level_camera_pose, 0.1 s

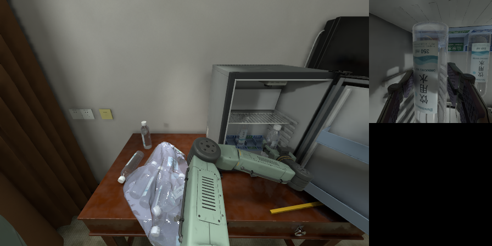R 467 443 555, 23 17 96, -97 0 23, 53. Base. Camera 585, 0 48 88, 100 0 0
R617611389523517596403500523053 B500500500

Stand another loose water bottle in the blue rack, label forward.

R620611396539517591408500539046
